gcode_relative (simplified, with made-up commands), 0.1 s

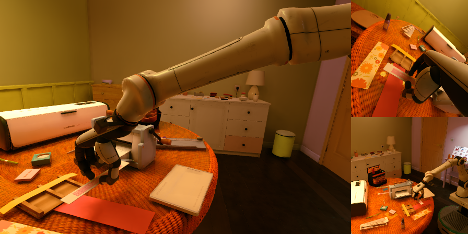R 739 -125 64, 1 0 -100, 97 -24 1, 10, tips 24 42 155, 25 85 158, 9 62 98, -14 59 88, -30 57 79. Base. Camera 461 266 363, 16 -96 -24, -98 -18 5

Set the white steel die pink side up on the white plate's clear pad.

G91 G1 X-17.4 Y-8.8 Z-0.6 A0.0 B0.0 C0.0 S0.0
